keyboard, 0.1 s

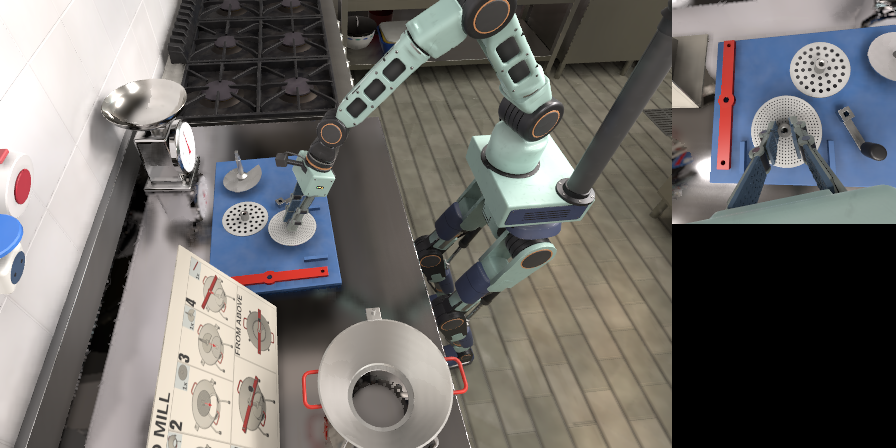R -107 808 694, -39 91 -14, -35 -1 94, 21. Base. Camera 881, 1 77 64, 100 -1 0

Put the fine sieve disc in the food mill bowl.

> d2 r3 s5 q1 x21
